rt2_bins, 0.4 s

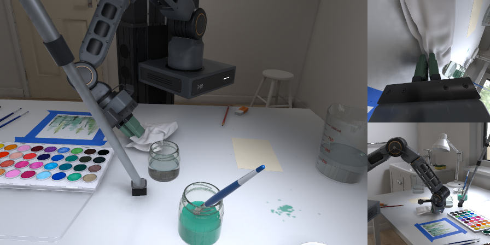R 268 -415 26, 58 39 -71, 60 39 70, 7. Camera 759 -800 358, -59 68 -43, 74 67 5

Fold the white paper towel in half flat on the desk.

0 127 127 129 128 128 128 223
